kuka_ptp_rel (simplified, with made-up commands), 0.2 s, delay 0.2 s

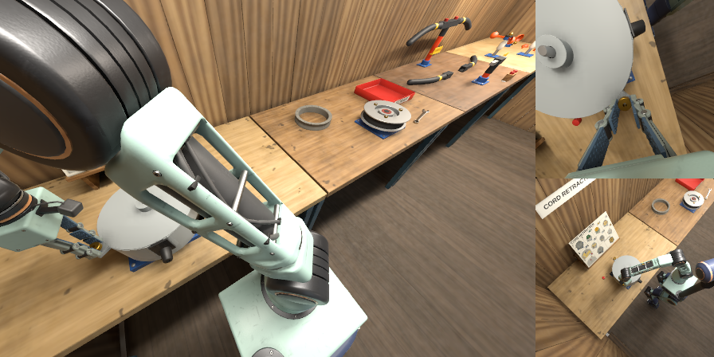R joints -47 26 5 92 -2 62 149, 356 395 1002, 0 0 -100, -99 11 0, 25. Torso joints 330. Base. Camera -14 95 1462, 54 -34 -77, -52 -85 0

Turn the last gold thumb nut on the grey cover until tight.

PTP_REL {A1 2.06, A2 0.12, A3 2.55, A4 -0.05, A5 -1.21, A6 0.06, A7 -11.98}
GRIP(46.3)
